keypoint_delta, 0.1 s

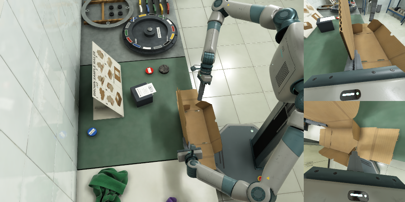R 292 1496 958, -12 83 -54, -12 53 84, 0. L 188 1518 688, -6 53 85, 99 -7 12, 3. Base. Camera 2399, 0 85 53, 100 0 0

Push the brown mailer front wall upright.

R520486490455503523454499525 L501502501494500499503499500 B500500500
